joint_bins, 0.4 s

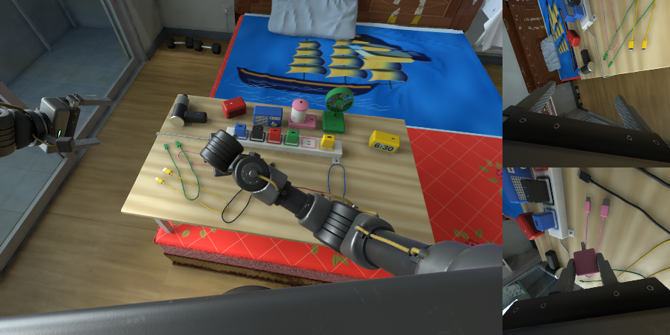R joints 31 -2 -54 93 7 -88 -45, 556 49 853, 55 10 -83, -83 -4 -55, 37. L joints 70 71 -79 117 -33 -14 -16, 573 328 1008, 66 -43 -62, -35 55 -76, 110. Torso joints 765. Base. Head -5 57. Camera 120 -6 1448, 55 -5 -84, -9 -100 0

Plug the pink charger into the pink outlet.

122 147 131 147 186 145 167 61 128 128 128 128 128 128 128 255 129 128 128 128 128 128
